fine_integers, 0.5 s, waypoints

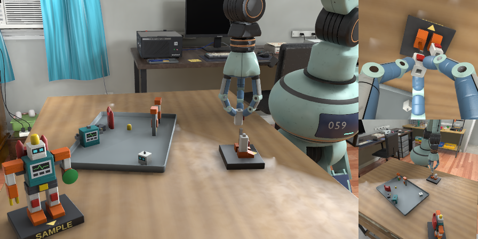R 214 -389 129, 2 3 -100, 95 -30 1, 16, tips 0 -14 146, 14 8 146, -16 9 146. Base. Camera 1053 -667 423, -93 14 -35, 14 99 1
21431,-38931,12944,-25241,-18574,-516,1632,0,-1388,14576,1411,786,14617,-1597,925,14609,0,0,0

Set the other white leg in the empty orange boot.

21921,-38101,12162,-24860,-19095,-595,145,0,-554,14155,165,101,13954,-381,330,14007,5,7,0
